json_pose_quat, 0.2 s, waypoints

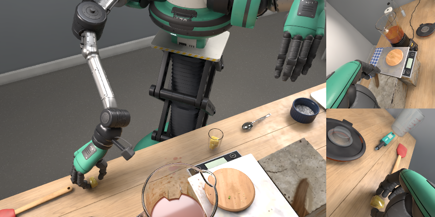R 653 -83 25, 0 1 -100, 80 -59 0, 29, tips 15 26 123, 21 69 125, 4 72 125, -12 72 122, -27 74 109. L 393 332 395, 0 0 -100, -100 0 0, 96, tips 15 12 123, 21 -106 124, 4 -106 125, -13 -107 122, -28 -104 102. Camera 1017 274 822, -64 -24 -73, -35 94 0
{"right": {"position": [0.653, -0.083, 0.025], "rotation": [0.002, -0.893, -0.450, -0.003], "gripper": 0.029, "thumb": [0.015, 0.026, 0.123], "index": [0.021, 0.069, 0.125], "middle": [0.004, 0.072, 0.125], "ring": [-0.012, 0.072, 0.122], "little": [-0.027, 0.074, 0.109]}, "left": {"position": [0.393, 0.332, 0.395], "rotation": [0.000, 0.707, -0.707, 0.000], "gripper": 0.096, "thumb": [0.015, 0.012, 0.123], "index": [0.021, -0.106, 0.124], "middle": [0.004, -0.106, 0.125], "ring": [-0.013, -0.107, 0.122], "little": [-0.028, -0.104, 0.102]}}

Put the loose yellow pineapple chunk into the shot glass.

{"right": {"position": [0.653, -0.083, 0.023], "rotation": [0.001, -0.893, -0.451, -0.004], "gripper": 0.035, "thumb": [0.015, 0.022, 0.124], "index": [0.021, 0.072, 0.126], "middle": [0.004, 0.071, 0.125]}, "left": {"position": [0.393, 0.331, 0.395]}}
